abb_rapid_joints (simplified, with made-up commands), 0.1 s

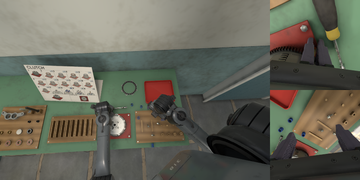R joints -35 4 -6 135 -2 -100 -90, 230 -221 932, 0 0 -100, -99 -15 0, 94. L joints 12 -8 -31 66 5 -80 -131, 438 6 782, 0 0 -100, 39 -92 0, 12. Torso joints 559. Base. Head -39 69. Camera 203 -36 1666, 28 -23 -93, -64 -77 0
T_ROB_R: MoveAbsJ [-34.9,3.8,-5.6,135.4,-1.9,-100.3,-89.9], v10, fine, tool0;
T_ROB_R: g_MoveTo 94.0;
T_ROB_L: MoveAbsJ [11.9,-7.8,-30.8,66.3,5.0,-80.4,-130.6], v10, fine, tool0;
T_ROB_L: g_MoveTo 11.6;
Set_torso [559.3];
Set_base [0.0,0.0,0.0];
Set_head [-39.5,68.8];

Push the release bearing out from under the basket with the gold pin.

T_ROB_L: MoveAbsJ [12.2,-8.2,-31.2,65.8,5.1,-80.3,-130.3], v30, fine, tool0;
T_ROB_L: g_MoveTo 0.4;
